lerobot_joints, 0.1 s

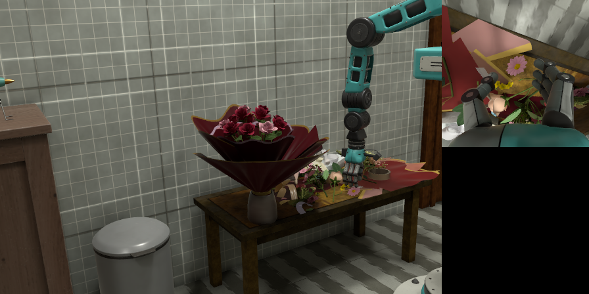R joints -19 102 81 0 -3 -93, 392 131 57, 0 1 -100, -37 93 1, 56, tips 0 -36 122, 19 35 123, 0 35 124, -19 34 123. Camera -714 1235 604, 86 -43 -25, -46 -89 -6
{"j1.pos": -19.2, "j2.pos": 102.2, "j3.pos": 80.5, "j4.pos": -0.4, "j5.pos": -2.6, "j6.pos": -92.6, "grip.pos": 53, "thumb_x.pos": 0.0, "thumb_y.pos": -35.7, "thumb_z.pos": 122.2, "index_x.pos": 19.3, "index_y.pos": 34.9, "index_z.pos": 123.4, "middle_x.pos": 0.0, "middle_y.pos": 34.8, "middle_z.pos": 123.7, "ring_x.pos": -19.3, "ring_y.pos": 34.3, "ring_z.pos": 123.4}

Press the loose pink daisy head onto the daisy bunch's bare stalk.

{"j1.pos": -19.5, "j2.pos": 102.3, "j3.pos": 80.5, "j4.pos": -0.1, "j5.pos": -3.0, "j6.pos": -117.3, "grip.pos": 53, "thumb_x.pos": 0.0, "thumb_y.pos": -36.1, "thumb_z.pos": 122.2, "index_x.pos": 19.3, "index_y.pos": 35.0, "index_z.pos": 123.3, "middle_x.pos": 0.0, "middle_y.pos": 35.2, "middle_z.pos": 123.6, "ring_x.pos": -19.3, "ring_y.pos": 34.1, "ring_z.pos": 123.4}
